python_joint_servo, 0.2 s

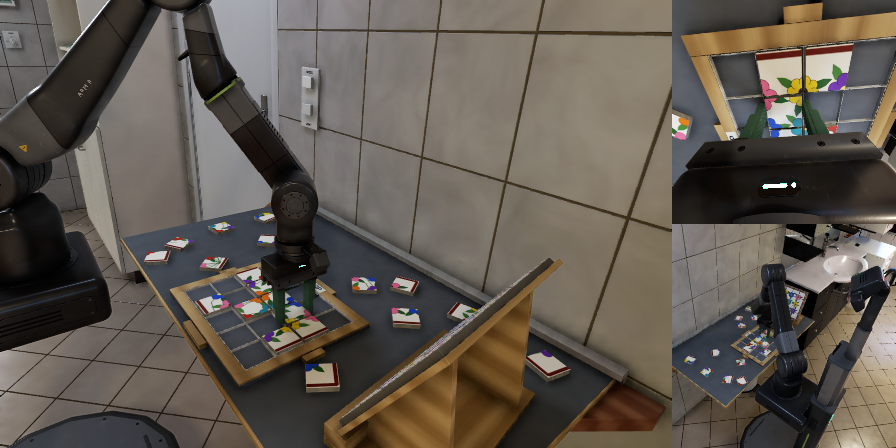R joints 31 54 91 0 36 -122, 444 -309 37, 0 0 -100, -100 -2 0, 51. Torso joints 466. Base. Camera 98 -869 500, 56 72 -40, 80 -60 4
arm.servo_j([0.544, 0.934, 1.581, -0.003, 0.625, -2.128])
arm.gripper.move(0.051)
torso.move(0.466)
base.move(0.000, 0.000, 0.000)

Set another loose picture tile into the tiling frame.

arm.servo_j([0.544, 0.934, 1.580, -0.002, 0.627, -2.129])
arm.gripper.move(0.066)
